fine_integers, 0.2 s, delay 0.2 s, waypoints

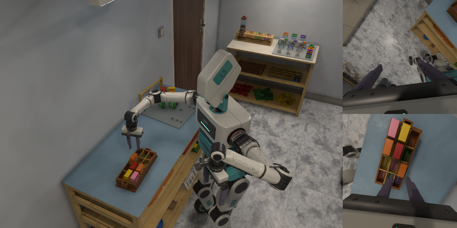R 514 -267 149, 1 0 -100, 81 -59 1, 44. L 330 399 376, 0 0 -100, 0 -100 0, 128. Base. Camera 830 1096 1481, -31 -73 -61, -91 41 -2
51446,-26729,14887,28002,14151,106,4406,32992,39917,37625,31390,14,-6,12800,0,0,0

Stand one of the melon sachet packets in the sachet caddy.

45726,-35019,15325,27184,15757,17,4406,32988,39922,37627,31406,13,1,12800,-1,-1,2
